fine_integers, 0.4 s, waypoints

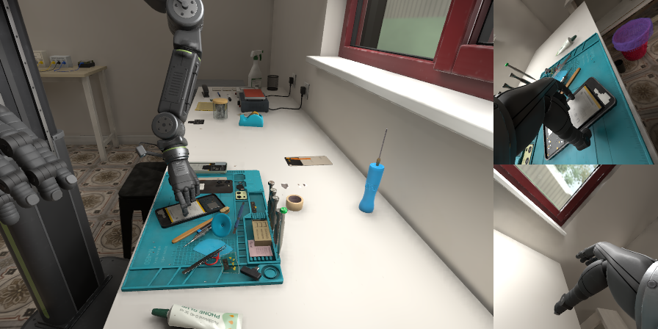R 429 -405 1049, 54 -8 -84, 83 -12 55, 81, tips 13 -10 103, 18 89 104, 3 90 105, -11 90 102, -24 88 86. L 363 -24 766, 1 1 -100, -63 77 0, 40, tips 13 -2 99, 12 -73 99, 5 -37 62, -8 -34 55, -18 -33 49. Base. Camera 638 -552 1180, -18 87 -45, 98 21 2
42883,-40491,104938,20082,17409,5169,8060,1256,-1038,10328,1775,8901,10426,331,8964,10527,-1055,8992,10217,-2364,8786,8575,36339,-2363,76557,-10534,29442,93,4021,1259,-217,9889,1249,-7342,9936,536,-3653,6236,-809,-3390,5496,-1803,-3320,4906,0,0,0

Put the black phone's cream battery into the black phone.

42960,-40539,104895,20082,17409,5165,8060,1252,-1034,10329,1776,8898,10428,330,8961,10529,-1056,8989,10218,-2364,8784,8576,36380,-2339,76584,-10544,29460,175,4429,1265,-209,9907,1342,-8118,10135,540,-3650,6200,-812,-3384,5435,-1793,-3322,4946,-9,-5,-1
